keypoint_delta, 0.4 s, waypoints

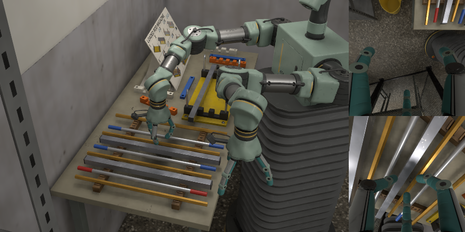R -64 1034 1296, 0 100 1, 28 -1 96, 46, tips 0 -31 146, 27 16 147, -27 15 147. L 183 839 874, 0 100 0, -24 0 97, 142, tips 0 82 147, 71 -41 147, -71 -41 147. Base. Camera 1119, 0 58 81, 100 0 0

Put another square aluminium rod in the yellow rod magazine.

R499553501499500494502501503t500500500i500500500m500500500 B500500500
